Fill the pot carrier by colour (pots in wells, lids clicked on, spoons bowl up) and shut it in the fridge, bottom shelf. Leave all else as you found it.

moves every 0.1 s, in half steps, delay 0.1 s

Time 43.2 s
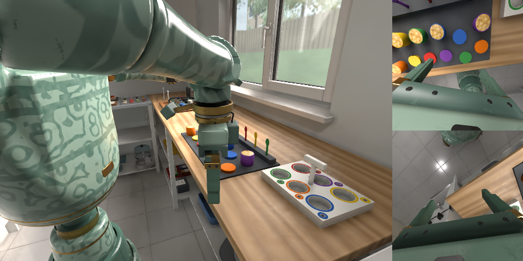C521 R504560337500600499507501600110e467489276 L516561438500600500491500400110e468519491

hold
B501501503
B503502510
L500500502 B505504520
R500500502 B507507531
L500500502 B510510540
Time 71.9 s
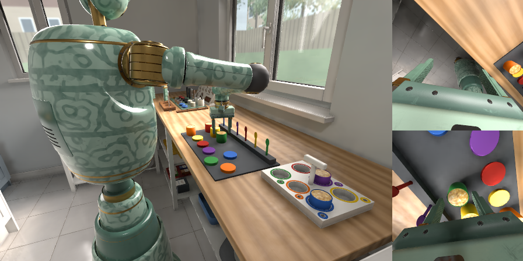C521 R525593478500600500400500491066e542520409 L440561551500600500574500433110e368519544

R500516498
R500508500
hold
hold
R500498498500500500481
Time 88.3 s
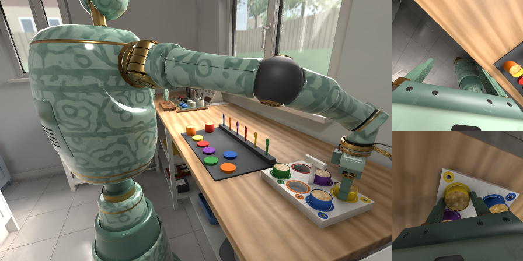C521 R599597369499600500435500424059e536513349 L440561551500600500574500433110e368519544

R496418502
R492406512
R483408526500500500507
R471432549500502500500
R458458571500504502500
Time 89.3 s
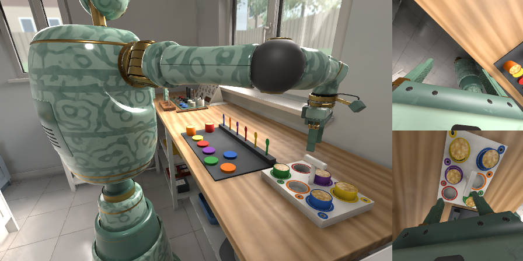C521 R585571394500600500432500427066e533506343 L440561551500600500574500433110e368519544

R446508593500504502500
R444506593500504502500
R444506593502506500500e523510545
R446506593502506500500e525508553
R446506593500506502500
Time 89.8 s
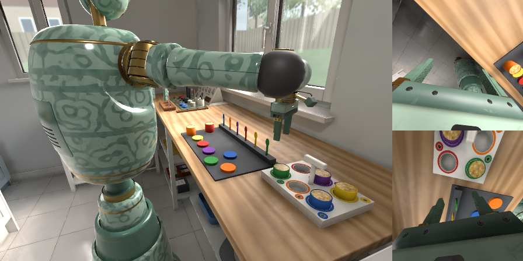C521 R569573422500600500427500431066e540511356 L440561551500600500574500433110e368519544

R446506591500506502500
R446506591
R446506591500504500500
R446506591500506500500
R446506591502506500500
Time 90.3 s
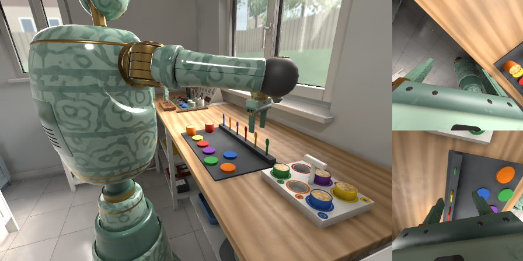C521 R555575444500600500425500434066e544514372 L440561551500600500574500433110e368519544

R446506591502506500500
R448506591500506500500
R446506593500504500500
R446506593500504500500
R446504591502506500500
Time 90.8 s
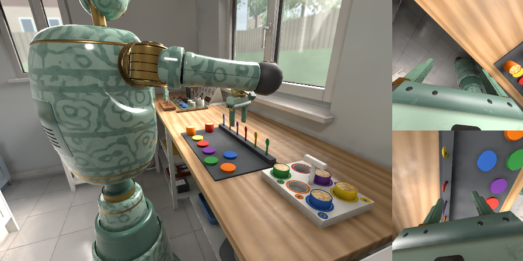C521 R539577471500600499421500439066e544518401 L440561551500600500574500433110e368519544

R446504591502506500500
R446506591502506500500
R446506591
R446506591500504500500
R448506591500506500500
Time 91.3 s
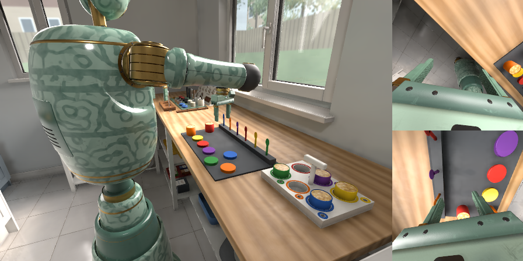C521 R525578496500600499418500443066e535519427 L440561552500600500574500433110e368519544

R450508589502506500500
R458524573502506500500
R469540551
R485542528
R496536510
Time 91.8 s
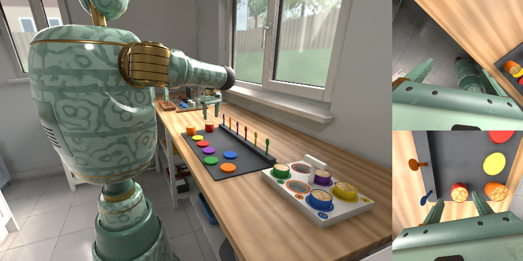C521 R513585515500600499416499446066e520523444 L440561552500600500574500433110e368519544

R500520500
hold
hold
hold
R498508498
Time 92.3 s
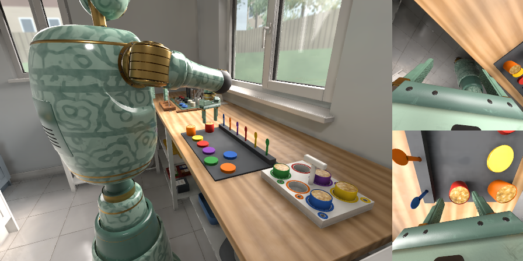C521 R513589516500600500416500446066e520524444 L440561551500600500574500433110e368519544

R494520496
R494528496
R498528496
R498524498
R500516498
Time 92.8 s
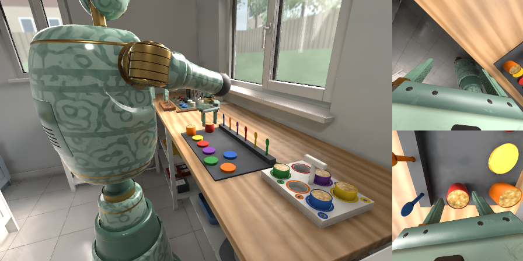C521 R512595515500600500416500446066e518528443 L440561552500600500574500433110e368519544

R500508498
hold
hold
R498498500502500500480
hold
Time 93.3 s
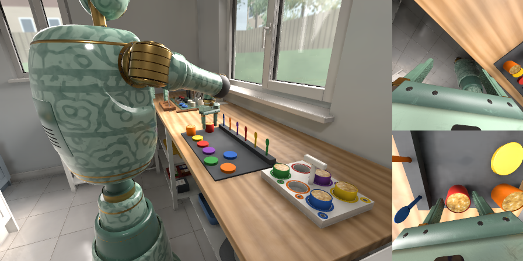C521 R512596515500600500416500446065e518529443 L440561552500600500574500433110e368519544

hold
hold
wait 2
R500484500
R500466500
R500436500e516460500
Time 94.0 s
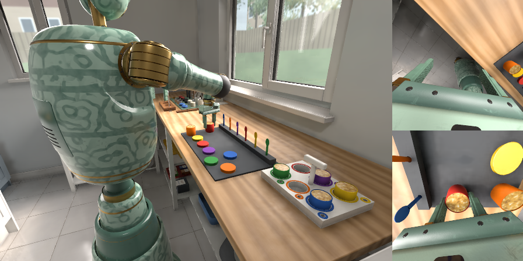C521 R512594515500600501416500446049e519527443 L440561552500600500574500433110e368519544

R500410496
R508398484
R521404468
R537430445
R550456423
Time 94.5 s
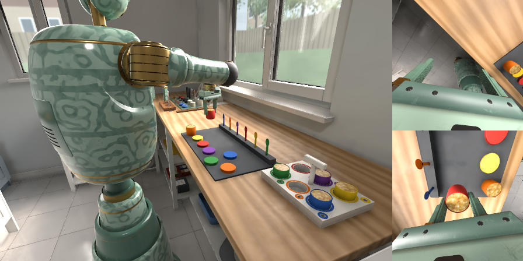C521 R515572511500600501416501446049e529514436 L440561552500600500574500433110e368519544

R560478409
R562494407
R562500405
R560500405
R562500405
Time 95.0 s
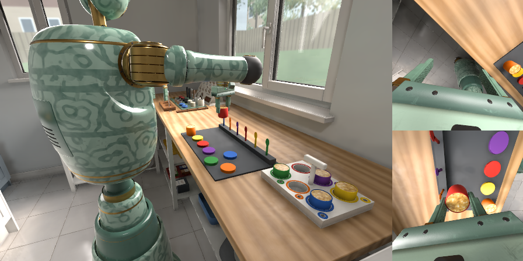C521 R530568489500600501416501446049e541513416 L440561551500600500574500433110e368519544

R562500405498502500500
R562498405
R562498405
R560500407
R560500407
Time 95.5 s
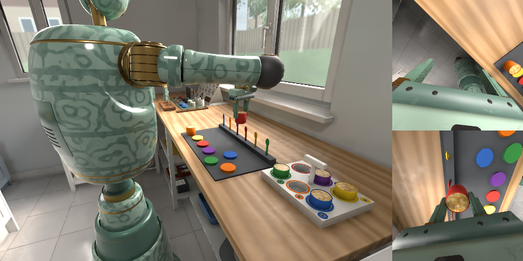C521 R548568462500600501415500447049e546512386 L440561551500600500574500433110e368519544

R562498405
R562500407
R560500407500500498500
R560498409
R560498407
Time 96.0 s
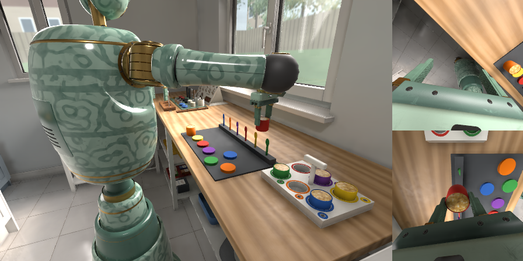C521 R565568437500600501415500447049e543511365 L440561551500600500574500433110e368519544

R560498409
R560500407
R560502411
R556520417
R545542431498502498500
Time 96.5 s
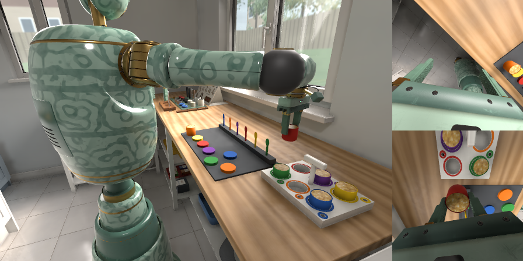C521 R582569413500600501415500447049e538510353 L440561551500600500574500433110e368519544

R529568455
R514582478
R504568494
R500544500
R498520502
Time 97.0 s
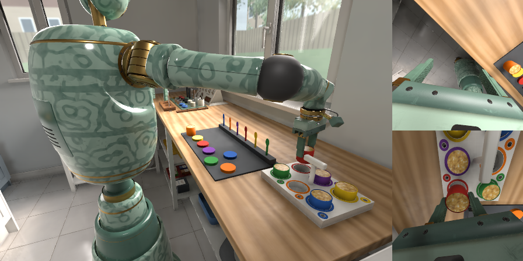C521 R588587405500600500415500448049e538514354 L440561551500600500574500433110e368519544

hold
hold
R498508500
R498516500
R500522500
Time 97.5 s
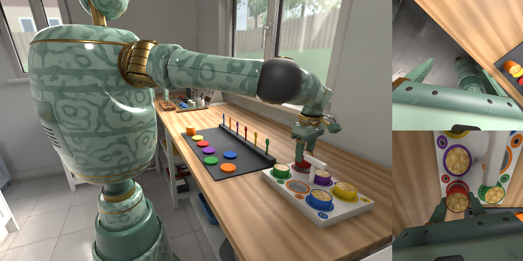C521 R588590405500600500415500448049e538514355 L440561551500600500574500433110e368519544

R500522498
R498522500
R498520500
R500522498
R500518498
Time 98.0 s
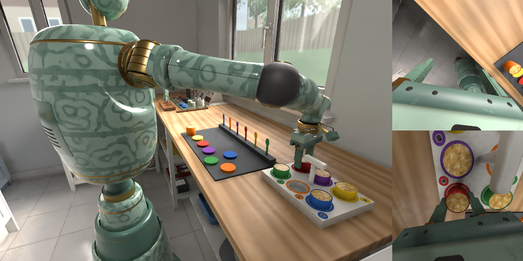C521 R587597405500600500415500448049e539517356 L440561551500600500574500433110e368519544

hold
hold
hold
R500500498500500500511
hold
hold
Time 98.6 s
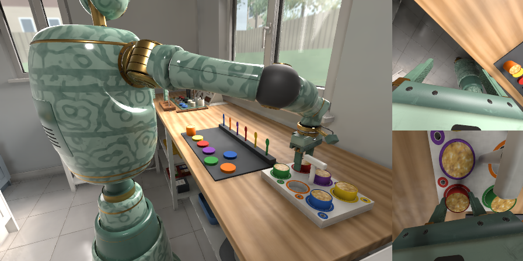C521 R588598405500600500415500448060e539517356 L440561551500600500574500433110e368519544

hold
R498492502
R498478500
R500454500
R500426500
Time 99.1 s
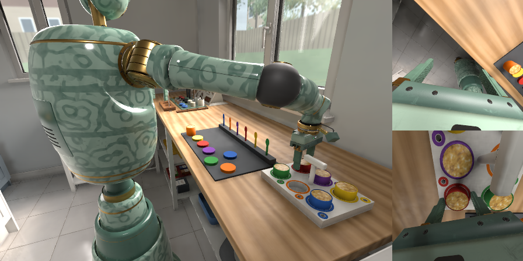C521 R588593405500600500415500448060e539515355 L440561551500600500574500433110e368519544

R492410504
R484404514
R467422531500502500506
R449450553500504502500e504484504
R435480569500508502500
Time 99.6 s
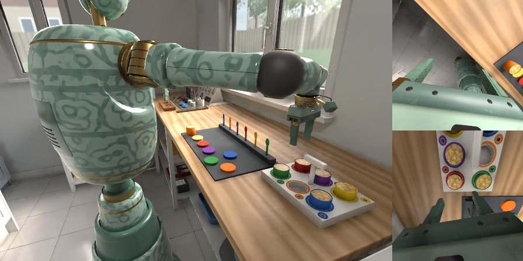C521 R581572411501600500414501449066e538509352 L440561551500600500575500433110e368519544

R426500574500508502500
R422512574500508502500
R424516574500508502500
R424516576500508502500
R424514576500508500500
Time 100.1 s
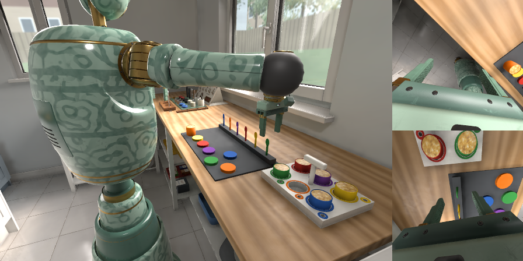C521 R561574431500600500410500456066e542512361 L440561551500600500574500433110e368519544

R422514576500508500500
R424512574500506502500
R424514574500506502500
R424514576500508500500
R424514574502508500500
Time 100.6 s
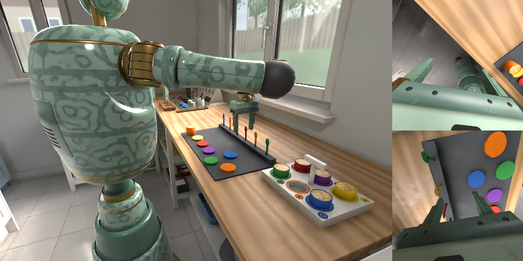C521 R540578452501600499407500462066e545516379 L440561551500600500574500433110e368519544

R424512574502508500500
R424512574500508502500
R426514574500508502500
R426514574502508500500
R424514574502506500500
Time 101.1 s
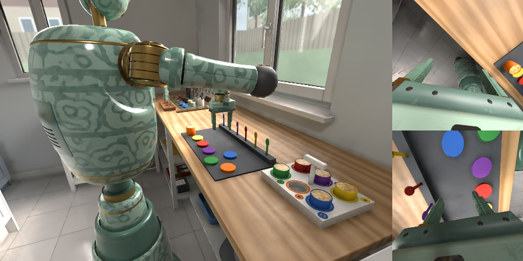C521 R522582470500600499405500469066e544520398 L440561552500600500574500433110e368519544

R424512574500506500500
R424512574500508500500
R424514574502508500500
R424514574502508500500
R426514572500508502500
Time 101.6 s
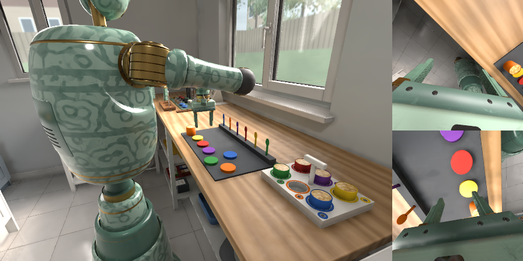C521 R499586492501600499403501476066e533523428 L440561551500600500574500433110e368519544

R430512571502506502500
R443510557502506500500
R461506537
R480502520
hold
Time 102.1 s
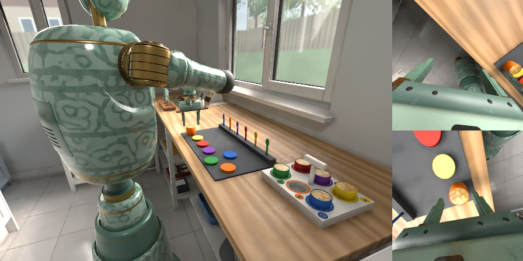C521 R486588505501600499402500480066e522524441 L440561552500600500574500433110e368519544

hold
hold
R500500500
hold
hold
R500510498
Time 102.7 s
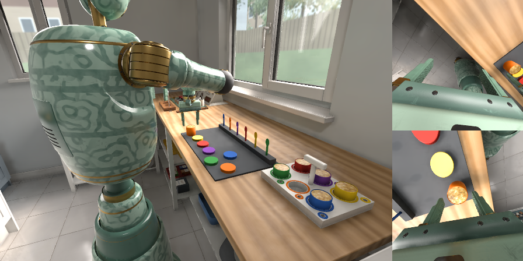C521 R486589505500600500402500480066e521525442 L440561552500600500574500433110e368519544

R500520498500502500500
R500526498
R500528498
R500524498
R500516500
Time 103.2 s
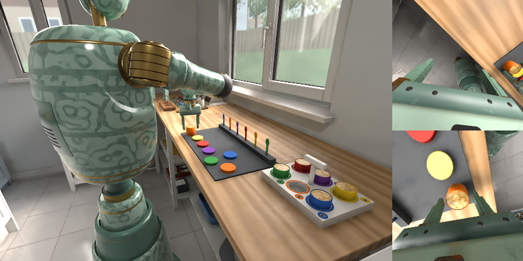C521 R486595505500600500402500481066e520529442 L440561552500600500574500433110e368519544

hold
hold
R500500498500500500481
hold
hold
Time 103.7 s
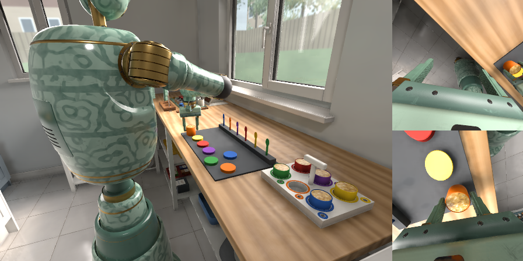C521 R486596505500600500402500481050e520529441 L440561551500600500574500433110e368519544

hold
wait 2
R500484500
R498464500
R498432500
R500408500
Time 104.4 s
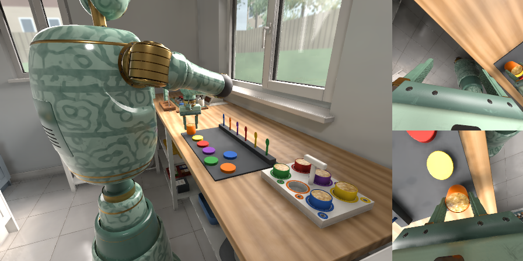C521 R486591505500600500402500481050e521525442 L440561552500600500574500433110e368519544

R500392500
R498388500
R500386496500500502500
R504392490
R512414478
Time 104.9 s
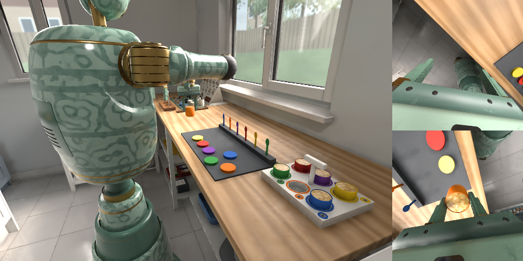C521 R486563504500600500402500481050e525505442 L440561552500600500574500433110e368519544

R521442466500500500500
R527468459500508500500
R531488451500516500500
R543506435498520500500
R554516419498520500500
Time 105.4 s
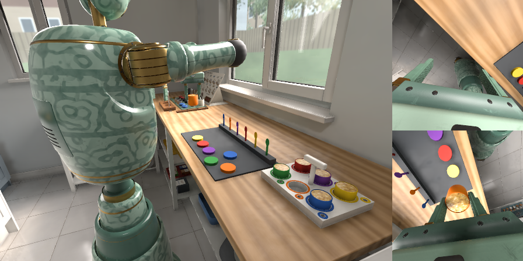C521 R492552496500600501401500487050e532499434 L440561552500600500574500433110e368519544

R560522409500520500500
R562524405500520500500e544520399
R560524407498520500500
R560524407498520500500
R560524407498520500500
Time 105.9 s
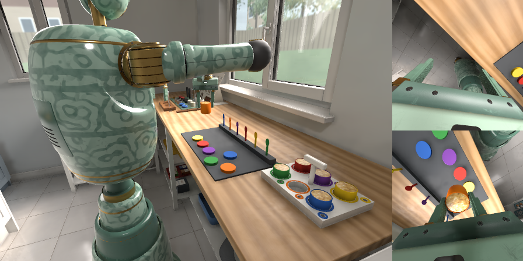C521 R510558470500600500400500508050e545503403 L440561551500600500574500433110e368519544

R562524409498520500500
R562524409500520500500
R562524407500522500500
R560524407498522498500
R560524407498520498500
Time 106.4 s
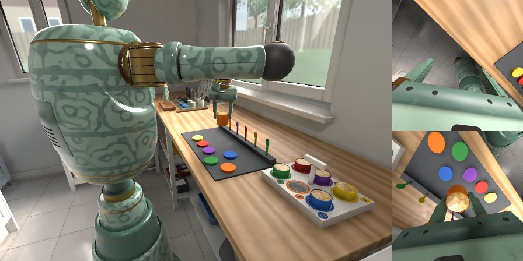C521 R526565446500600501404500527050e545506372 L440561551500600500574500433110e368519544

R560524409498520500500
R560522409498520500500
R560522409500520498500
R560522409500520498500
R560522409500520500500
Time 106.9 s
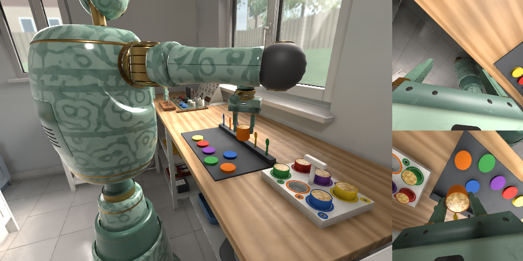C521 R541571424500600500410500543050e538507351 L440561551500600500574500433110e368519544

R562522409500520500500
R562522409498520500500
R560522409498520498500
R560522409500520498500
R556522411500518498500
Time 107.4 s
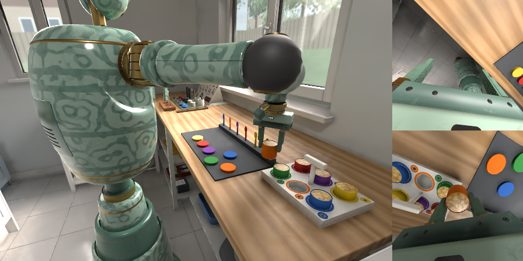C521 R558578400500600500419500559050e527505336 L440561551500600500574500433110e368519544

R550518425500516500500
R539514441500514500500e490504488
R527514461498510498500
R517518474498506498500
R508524484
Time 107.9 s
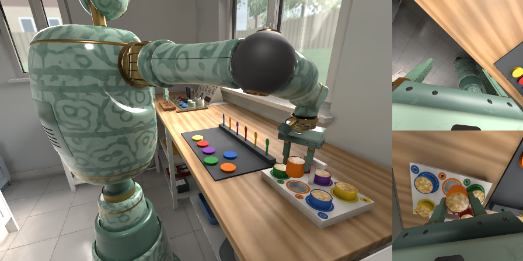C521 R571584381500600500429500570050e523504332 L440561551500600500574500433110e368519544

R504526490500502500500
R502518496
hold
hold
hold
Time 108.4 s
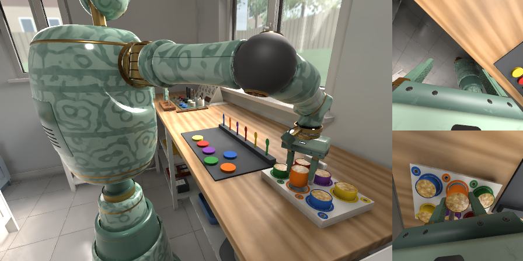C521 R572588380500600500429500571050e524505332 L440561551500600500574500433110e368519544

R500508500
R502518498
R500522498
R500522500
R500522500
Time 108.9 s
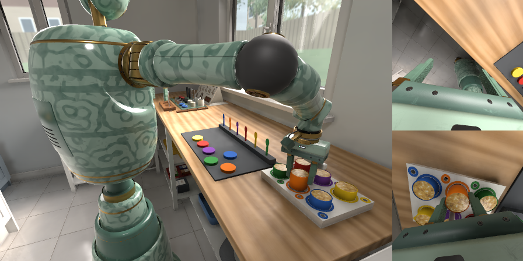C521 R572593379500600500429500571050e525505334 L440561551500600500574500433110e368519544

R500522500
R500520500
R500516498
R498510498
hold
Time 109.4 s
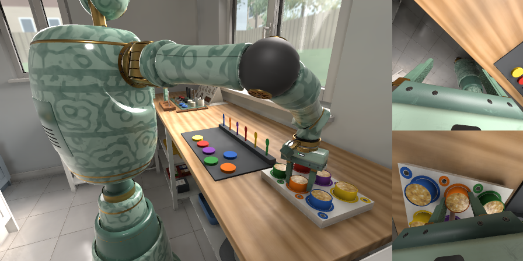C521 R572598379500600500429500571050e526506335 L440561551500600500574500433110e368519544

R498502500
hold
R500500500
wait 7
R500498500500500500510
R500500500
hold
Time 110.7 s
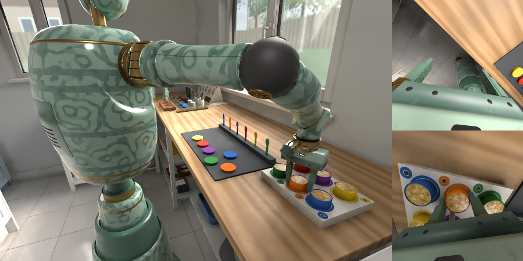C521 R572598379500600500429500571060e527506336 L440561551500600500574500433110e368519544

hold
hold
R498492500
R498480500
R498454500
R498426500
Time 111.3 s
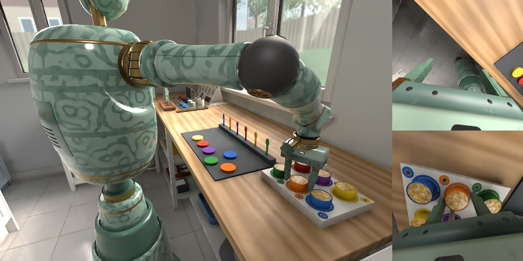C521 R572593380500600500429500571060e525505334 L440561551500600500574500433110e368519544

R490418512
R479422528500500500512
R465448547500496500500
R453482567500490500500
R444510581500488502500
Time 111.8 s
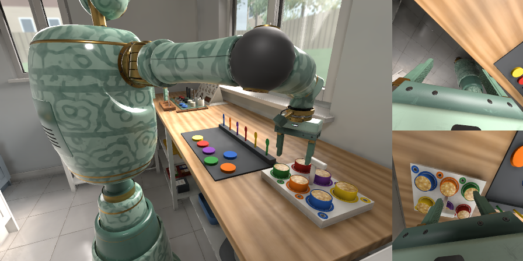C521 R565578389501600500427500568072e523503332 L440561551500600500574500433110e368519544

R442524583500488502500
R440530585500490500500
R442530583500490500500
R440528583500490502500
R442528583500490500500
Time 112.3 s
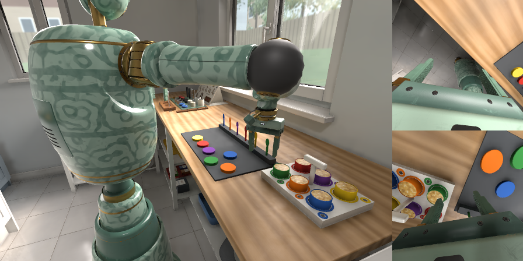C521 R549585411500600500421500561072e533508344 L440561551500600500574500433110e368519544

R442530583502490500500e539522567
R442530583502490500500
R444526579500490500500
R444526575500490502500
R457520561502492500500
